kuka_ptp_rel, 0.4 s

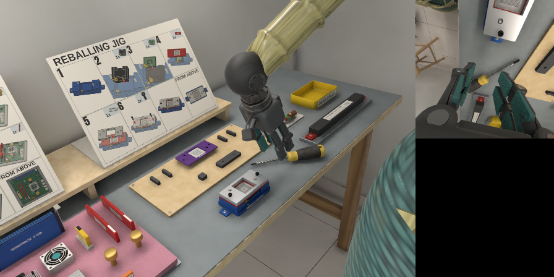R joints 142 28 46 130 114 77 -16, 523 -150 95, 2 -40 -92, 100 6 -1, 44. Torso joints 464. Camera 32 380 570, 70 -48 -53, -60 -79 -9

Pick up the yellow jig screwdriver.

PTP_REL {A1 1.62, A2 12.40, A3 -2.30, A4 1.33, A5 1.07, A6 -5.34, A7 1.19}
GRIP(59.3)
